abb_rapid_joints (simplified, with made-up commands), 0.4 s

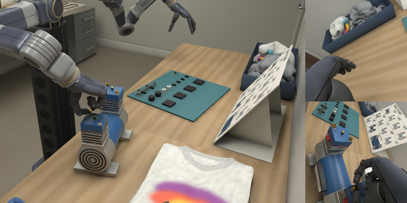R joints 84 86 -82 68 119 -86 -75, 429 -469 977, 0 0 -100, 50 86 0, 4, tips 14 33 106, 23 60 108, 7 45 66, -10 42 59, -22 41 53. L joints 93 47 -51 116 50 -98 5, 374 447 975, 0 0 -100, -97 -26 0, 96, tips 15 12 123, 21 -106 124, 4 -106 125, -13 -107 122, -28 -104 102. Torso joints 556. Base. Camera 858 -1070 1425, -33 81 -49, 91 40 5
T_ROB_R: MoveAbsJ [84.0,86.0,-82.2,68.2,119.2,-86.5,-75.4], v10, fine, tool0;
T_ROB_R: g_MoveTo 3.9;
T_ROB_R: Set_thumb [13.9,33.5,105.8];
T_ROB_R: Set_index [23.3,60.0,107.7];
T_ROB_R: Set_middle [6.8,44.7,66.0];
T_ROB_R: Set_ring [-9.8,41.6,58.8];
T_ROB_R: Set_little [-21.7,41.0,53.3];
T_ROB_L: MoveAbsJ [92.7,46.7,-51.4,115.8,49.6,-98.0,4.8], v10, fine, tool0;
T_ROB_L: g_MoveTo 96.0;
T_ROB_L: Set_thumb [15.1,12.0,123.1];
T_ROB_L: Set_index [21.1,-105.7,124.2];
T_ROB_L: Set_middle [4.0,-106.2,125.3];
T_ROB_L: Set_ring [-12.5,-106.9,121.5];
T_ROB_L: Set_little [-28.1,-104.4,102.2];
Set_torso [555.6];
Set_base [0.0,0.0,0.0];

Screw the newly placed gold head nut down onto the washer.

T_ROB_R: g_MoveTo 0.0;
T_ROB_R: Set_thumb [12.0,40.8,104.9];
T_ROB_R: Set_index [23.7,50.8,106.3];
T_ROB_R: Set_middle [6.8,44.7,68.3];
T_ROB_R: Set_ring [-9.8,41.7,60.5];
T_ROB_R: Set_little [-21.5,40.9,54.7];
Set_base [0.0,0.2,0.0];
